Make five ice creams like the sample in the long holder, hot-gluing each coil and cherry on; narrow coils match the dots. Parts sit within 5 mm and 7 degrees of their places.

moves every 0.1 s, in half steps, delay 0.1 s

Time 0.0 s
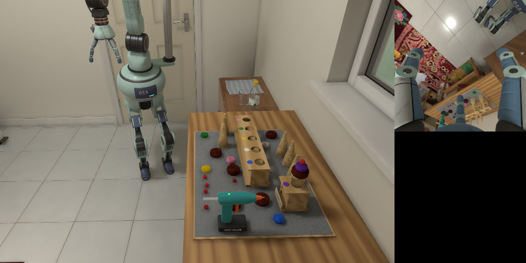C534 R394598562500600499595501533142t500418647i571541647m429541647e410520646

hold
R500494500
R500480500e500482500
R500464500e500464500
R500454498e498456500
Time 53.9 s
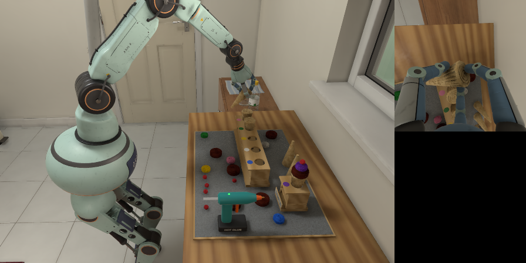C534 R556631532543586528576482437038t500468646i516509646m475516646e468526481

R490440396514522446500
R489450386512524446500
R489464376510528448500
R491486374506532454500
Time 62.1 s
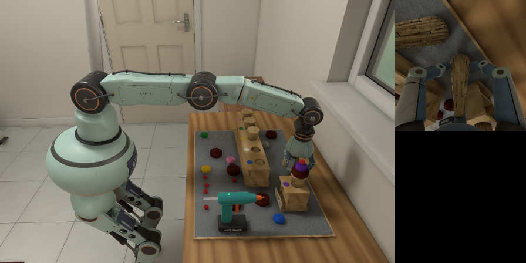C534 R587669436500600500532500405042t500471646i526515646m476514646e503592447

Rt500504500i497498500m504498500
Rt500504500i497497500
Rt500499500i496497500m499500500
Rt500502499i498498499m503498499
Rt500506498i494497497m507496497
Rt500507498i494497497m509495497
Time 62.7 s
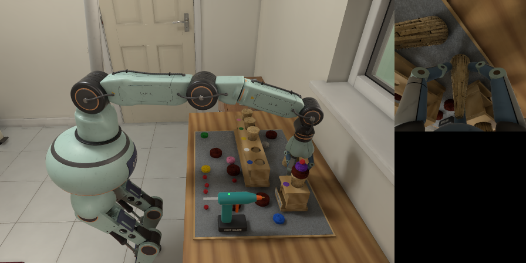C534 R587669436500600500532500405036t500473647i522513647m478512647e503592447

R500498500i493496497
R502488500
R506470502500500498500
R512434504498500492500
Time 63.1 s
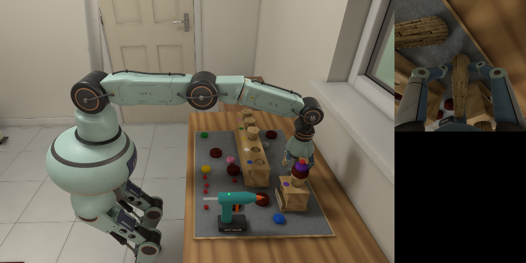C534 R588668436500600500532500405033t500475646i522513646m480512646e503592447

R516396504498500490500
R508376494500500490500
R494372480502498490500
R472378462510490492500
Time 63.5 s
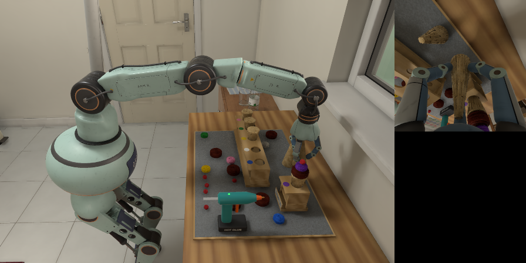C534 R590648436506600499532497405033t500475646i522513646m480512646e501576447

R454390444518484492500t500507497i492496497m508495496
R436410428524478490500t500508497i491495497m509494496
R424428416528474486500t500509497i490495496m510493495
R416450406530476480500
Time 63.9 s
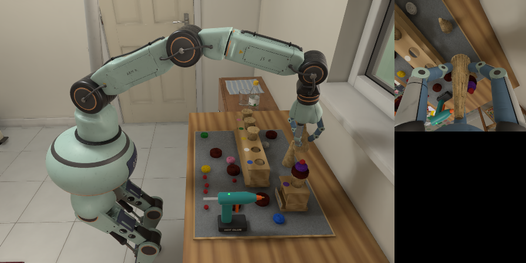C534 R581624425513598512543505410033t500475646i522513646m480512646e490551439

R412472400530478474500t500508497
R412494396528482468500
R416514396524486462500
R422536396518492458500
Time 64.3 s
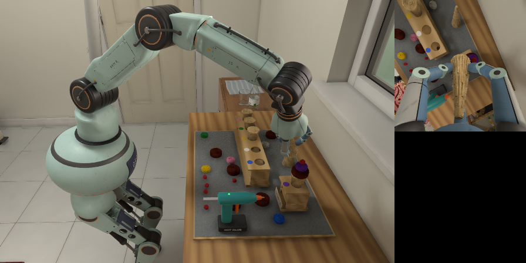C534 R563617404528589536559514420033t500475646i521513646m480512646e475537425

R432554398512496454500
R444574404504500454500
R454590408496504454500
R470600418488506456500
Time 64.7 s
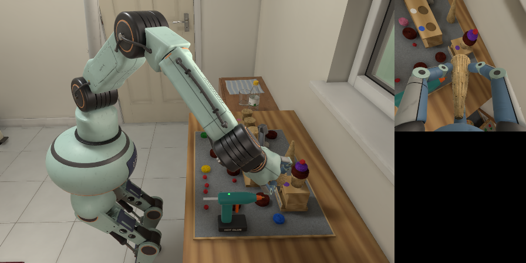C534 R548628382554571545565500424033t500475646i521513646m480512646e466539410

R482610426482506458500
R496616436478506466500
R506620442476506472500
R512612456478504478500
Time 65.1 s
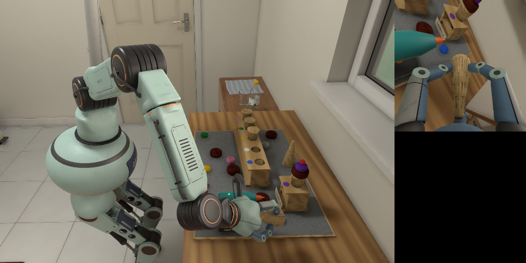C534 R544651364575556536557473423033t500475646i521513646m480511646e465556395

R512594470482502484500
R510556486
R506526498496500498500t500506498i493495498m508495497
Rt500502499i498498499m503498499
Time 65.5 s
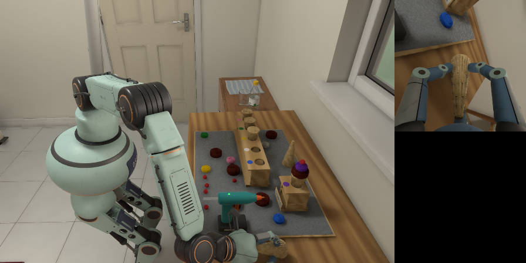C534 R546671357582550528552457426033t500475646i521513646m480511646e467574388

Rt500499500i501501500m499501500
Rt500498500i502501500m498501500
hold
hold
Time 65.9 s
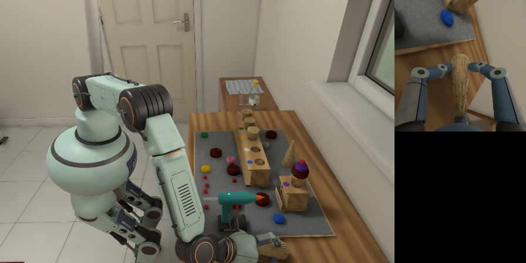C534 R547672357582550528552457426036t500474646i523514646m478513647e467574388

Rt500499500m498501500
R498502500
R494506498t500499500i501501500m498501500
R488510496t500499500
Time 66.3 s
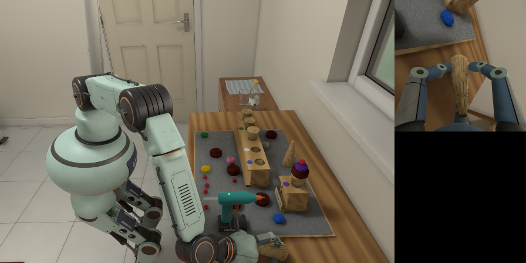C534 R547672357582550528552457426039t500472646i524514646m476513647e467574388

R486512496m499501500
R488510496i501500500
R492506496t500494500i506503500m495503500
R500502500498500510500t500486500i513507500m488507500
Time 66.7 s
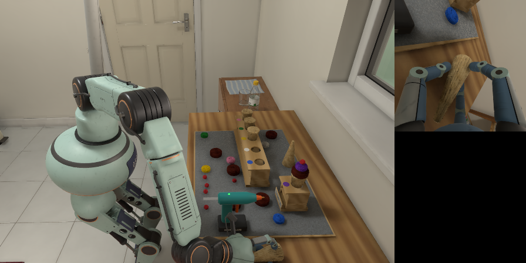C534 R544674356582550528552457426041t500471646i524515646m475514647e466576387

R506500504494500522500t500487500
R512496508488498540500
R514494508482498556500
R516492506480500558500
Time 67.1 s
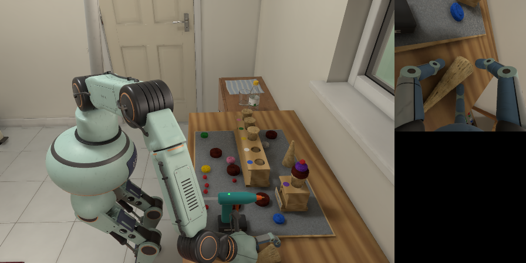C534 R545675357572564526559463428068t500458647i536521647m464521647e469571390

R516496504482500552500
R516498502484500548500
R516498504484500546500
R516502506484500548500
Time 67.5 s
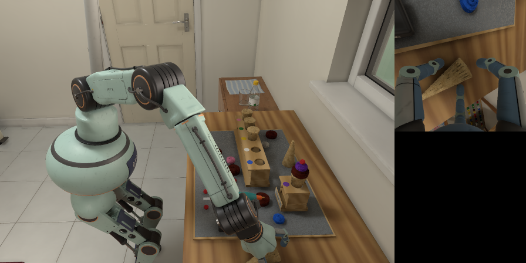C534 R547674357541590515571479433070t500457647i537522646m463521647e476565399

R516504504484500550500
R514506502482500548500
R512506502484500544500
R506504502488500530500
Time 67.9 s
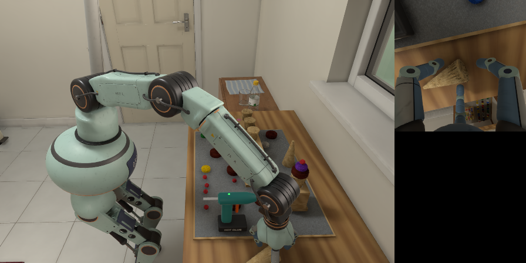C534 R550675358507600503575497434070t500457647i537522646m463521647e484576405

R502502500492500516500
R500500500498502508500
hold
R500502500500500500500
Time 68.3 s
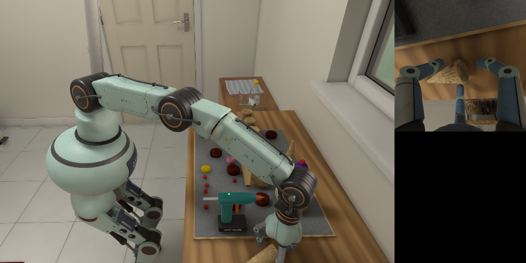C534 R550675358492600497575504434070t500457647i537522646m463521647e488587407

hold
hold
hold
R498504500t500505500i496498500m504497500
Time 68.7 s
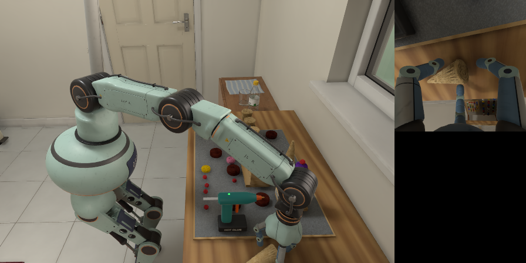C534 R550675358492600497575504434070t500457647i537522646m463521647e488587407

R496506500500498500500
R496508498t500505500i496498500m504498500
R496508498i497498499m504498499
Rt500506499i492495498m508496498
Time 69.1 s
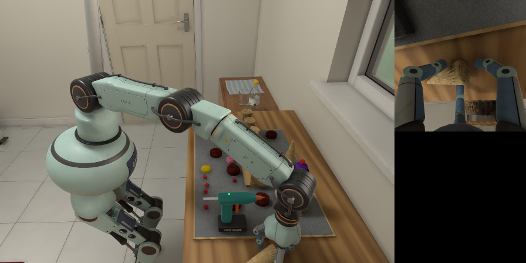C534 R550677358492600497575504434061t500462647i534520646m467519647e488587407

Rt500505500i496498500m504498500
Rt500504500i497498501m503498501
Rt500504500i498499501m503499501
Rt500504500i497498500m504498500
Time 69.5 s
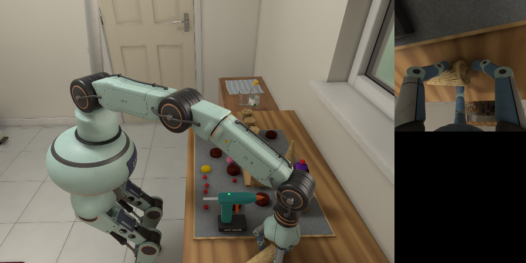C534 R550677358492600497575504434050t500467646i529517646m472516647e488587407

Rt500499500i496498500m500499500
Ri496498500m499500500
Rt500499500i496498500
R500502500i496498500
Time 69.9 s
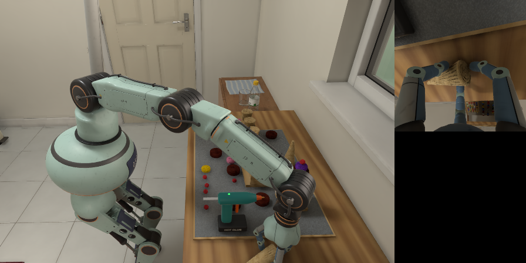C534 R550677358492600497575504434047t500467646i525514646m472516647e488587407

Ri496498500
Ri496498500
Ri496498500
Ri496498500
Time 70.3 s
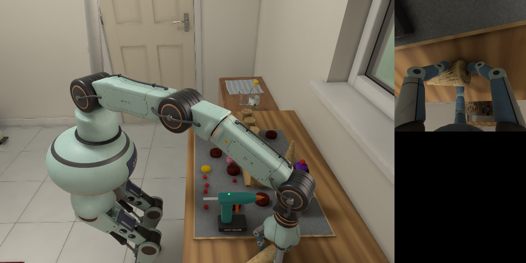C534 R550677358492600497575504434043t500467647i520512646m472516647e488587407

Ri496497500
Ri499499500
Rt500504499i497498498m505497498
Rt500507498i493496496m509494497
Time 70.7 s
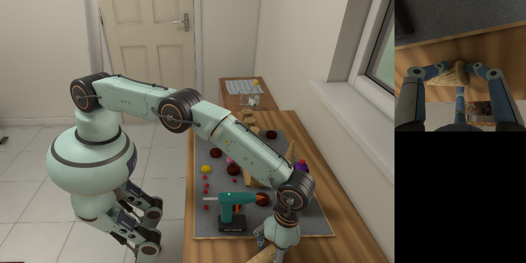C534 R550677358492600497575504434041t500467647i517510647m472516647e488587407

R500498500t500507498m509495497
R502490502
R508476504498500498500
R528450514490500490500
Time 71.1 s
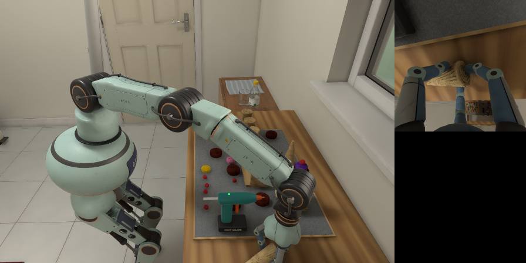C534 R550676358492600497575504434038t500469646i516510646m474516646e488587407

R546426528482500482500
R552412542478502474500
R548408550476502468500
R540406554476502462500
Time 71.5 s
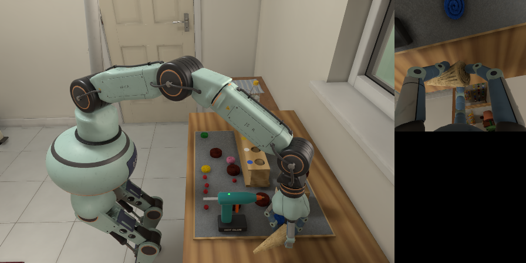C534 R560659365508598483574483434038t500469646i516510646m474516646e488567415

R528408558480502458500
R516410564486504454500
R508410568490506448500
R500410574496508442500
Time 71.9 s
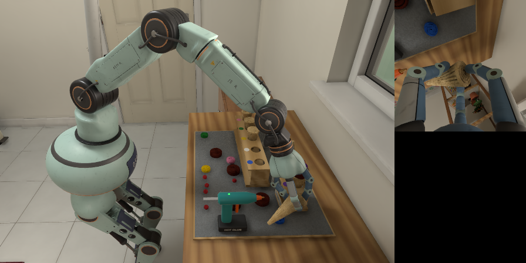C534 R566638378539587470560451437038t500469646i516510646m474516646e479540429

R492414580502508438500
R482422586508506438500
R476430596512502438500
R472444608516494442500
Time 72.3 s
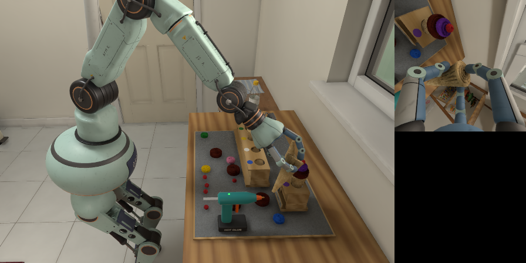C534 R564619396573561469529432433038t500469646i516510646m474516646e464522441

R466464610518488448500
R466496610522484458500
R468528606526482466500
R474562596530482476500
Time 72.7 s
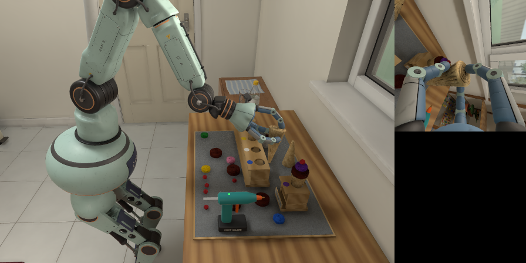C534 R557613420592535483511436424038t500469646i516510646m474516646e458516447

R482582580530484484500
R492570552522488490500
R496548528512492494500
R498524512506496498500
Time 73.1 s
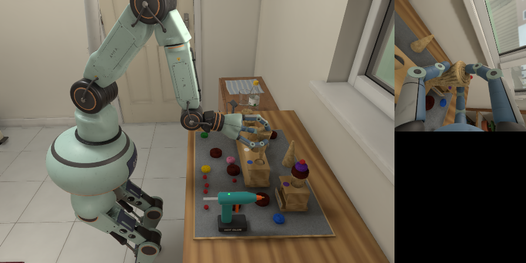C534 R554626435596526498512450414038t500469646i516510646m474516646e471526446

Ri495497498m507494498
hold
hold
hold
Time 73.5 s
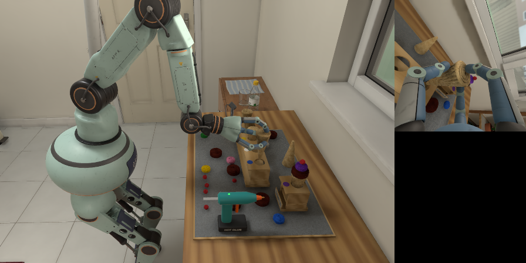C534 R553628436597526500513452413038t500469646i517510646m474515646e473528445

R500512500
R502528500
R502554500
R502574500
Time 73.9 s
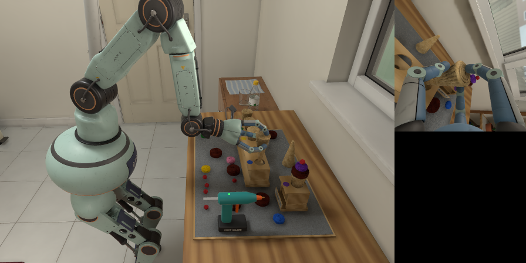C534 R554633436597526500513452413038t500469646i517510646m474515646e476531444

R500574500
R498560500
R498540500
R500520500t500505498i496497498m505496498
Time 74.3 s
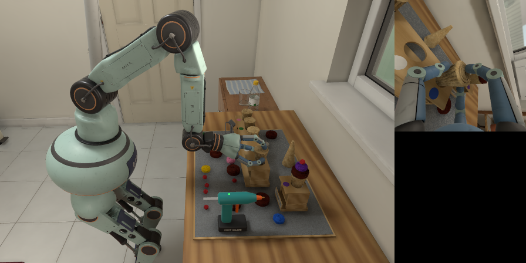C534 R554647436597526500513452413038t500469646i517510646m474515646e486544442

R500510500t500502500i499499500m502499500
Rt500499500i501501500m499501500
Rt500497500i503502500m497501500
Rt500495500i504503500m496502500
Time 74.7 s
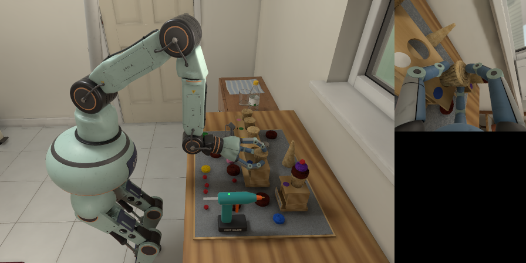C534 R554649436597526500513452413041t500467646i518510646m473516647e488547441

Rt500493500i513508500m494503500
Rt500496500i512507501m497502500
Rt500500501
Rt500502500i505502500
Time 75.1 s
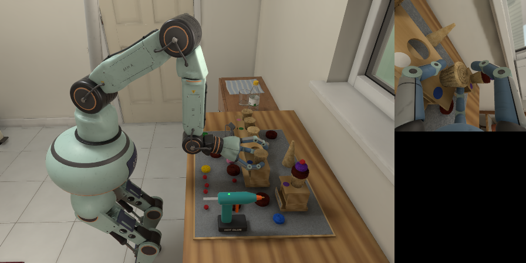C534 R554649436597526500513452413057t500461646i529517646m468519647e488547441

hold
R494498500
R486494500
R476486500
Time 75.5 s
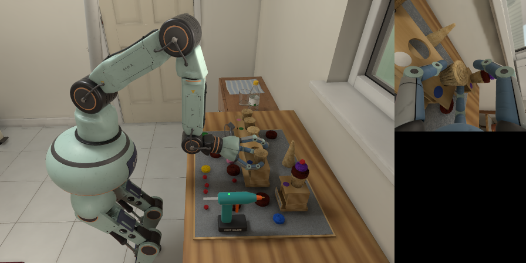C534 R553649436597526500513452413058t500463646i532518646m468519647e488547441

R468476502498500502500
R474460506492498510500
R488450510486496518500
R512450518478494528500
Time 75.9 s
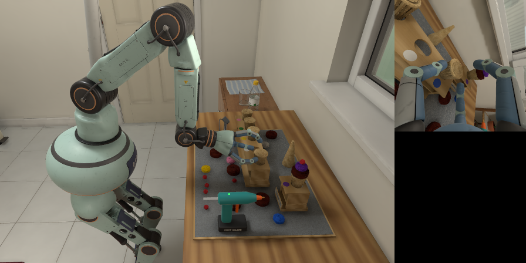C534 R547642437595531500516449416058t500463646i532518646m468519647e483539442

R536458524474492534500t500504500i496498500m504498500
R550466526476492538500t500503499i496498499m505497499
R554478524480492540500t500503500i497498500m503498500
R554486524480490542500t500503500i497498500m503498499
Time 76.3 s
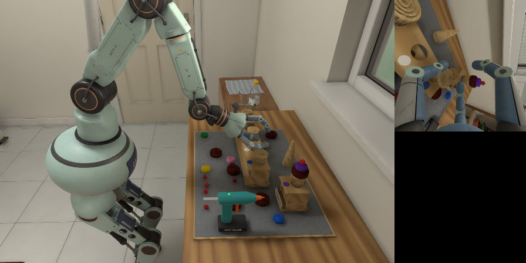C534 R555635442585553497535441427051t500466646i529517646m471517646e469523451

R554490524482488546500t500499501i501501501m500500501
R552494524482486546500t500500501i500500501m499500500
R552498522482484548500
R552504522486484548500
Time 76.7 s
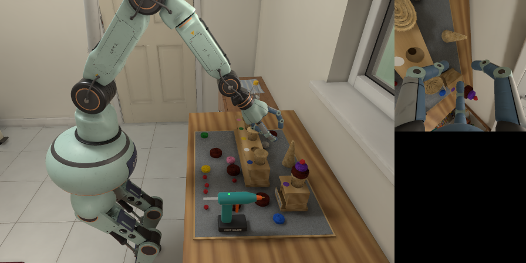C534 R567633448563578495560447441050t500467647i529517647m472516647e467521455

R550506520488486546500
R548508520492488544500
R548508520496490540500
R544512516500490534500
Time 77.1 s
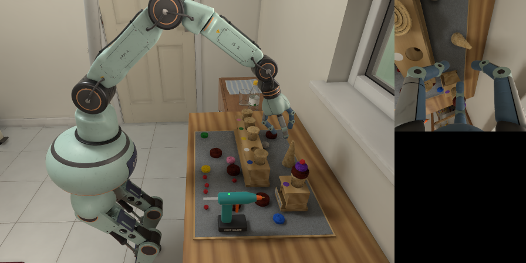C534 R577635452534594493581467452050t500467647i528516647m471516646e478532458

R540514514502492532500
R538516514502492526500
R536520514504492522500
R530524512504492518500
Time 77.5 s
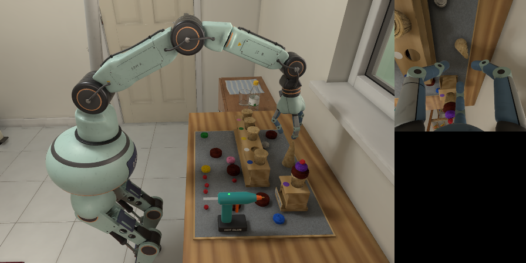C534 R585638456512599495589487457050t500467647i528516647m471516646e492551459

R526526508504492514500
R522528506504494510500
R516530504504494508500
R508524502504496504500
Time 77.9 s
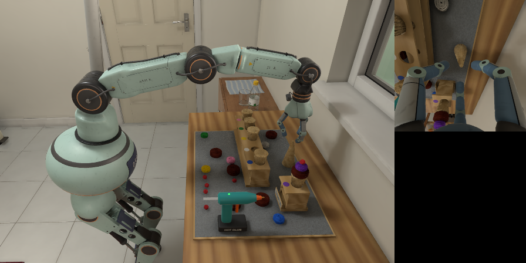C534 R590644457502600498592498462050t500467647i528516647m471516646e501574459

R502516502502498502500
hold
R500502500
hold
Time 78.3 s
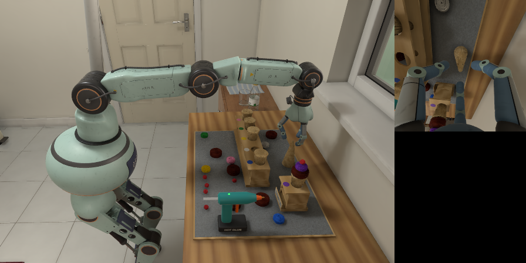C534 R590647458500600500593500463050t500467647i528516647m471516646e503587458

hold
hold
R502506500
R502514500500500498500
R502534498500500492500
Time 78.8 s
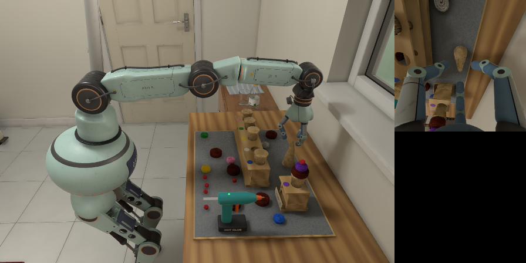C534 R590648458500600500593500463050t500467647i528516647m471516646e503587458

R500554498500500490500
R498574498500500492500
R500582498500500494500
R500562498
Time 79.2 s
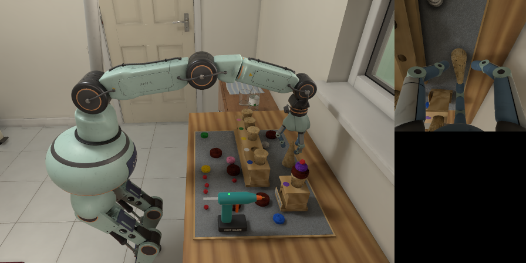C534 R590660457505600500593495463050t500467647i528516647m471516646e502579458

R498540500t500506499i495497499m504498500
R500518500
Rt500506500i495497500
Rt500505500i496498500m504498500
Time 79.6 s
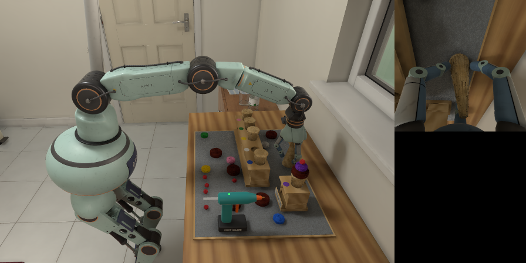C534 R590669457506600500593494463043t500472646i525514646m474515646e503583458

Rt500505500i496498500m504498500
Rt500501500i499500500m504498500
Rt500499500m504498500
Rt500502499i499498499m501500500
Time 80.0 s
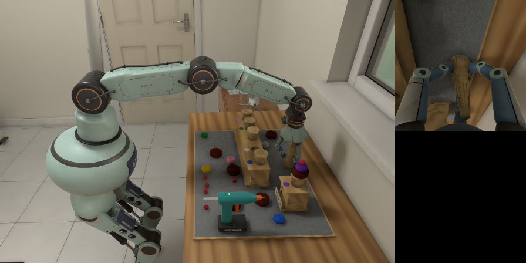C534 R590669457507600500593494463036t500475647i523514647m478513647e503583458

Rt500506498i494496498m504498498
Rt500508497i491494496m507496496
R500498502
R500490504500498500500
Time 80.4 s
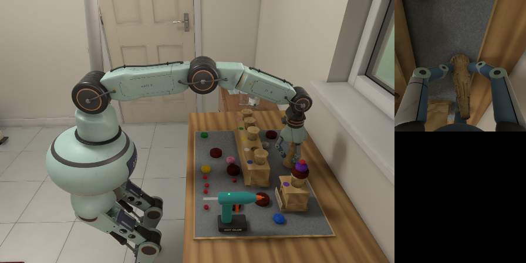C534 R590669457507600500593494463033t500476646i522513646m479512646e503583458

R498478512496498500500i492495497m507496498
R490458544486492500500
R482442580476486500500i492496497
R472438604468482496500
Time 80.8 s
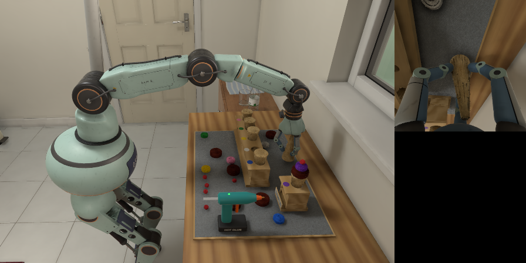C534 R589663464507600493594491468033t500476646i522513646m479512646e502578462

R467442614462478494500t500508497i490494496m509495496
R465448618458476490500t500507498i491495497m508496497
R463454620456472484500
R461460620456468480500t500506498i492495497m507496497
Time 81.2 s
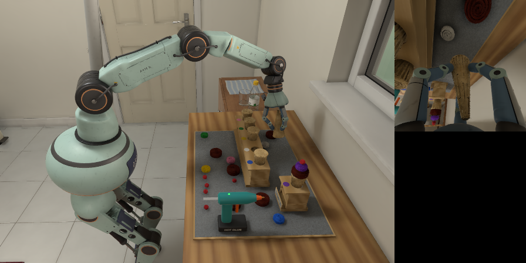C534 R582650488517593467597478489033t500477646i522513646m479512646e495563481

R459468620458466476500
R457480622462462472500i491495497m508496497
R457494622466458472500m507496497
R457516616470456474500
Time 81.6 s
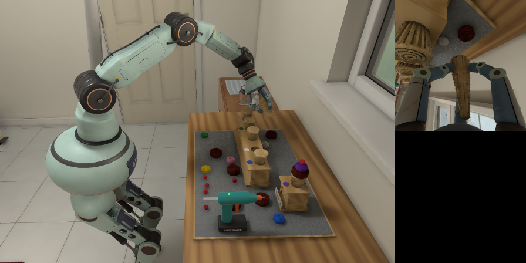C534 R573644515546574450589461524033t500477646i522514647m479512646e484555500

R458540608474456476500
R464574586480460480500t500507498i490495496m509496497
R472598560482466486500t500506498i492495497m508496497
R484602532486474492500t500507498i491494496m509496497
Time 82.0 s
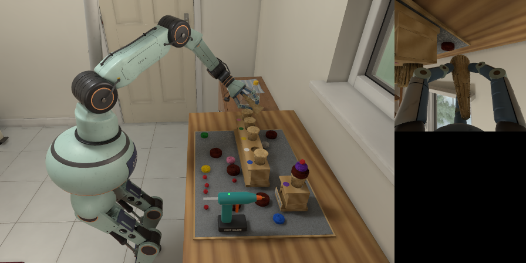C534 R564655536571555457569455557033t500477647i521514647m479512646e477561515

R490590512492482496500t500508497i489494495m510495496
R496558502496492498500i488493495m511494496
R500526498t500506498i491495497m508496497
R500508498t500502499i497498499m503499499
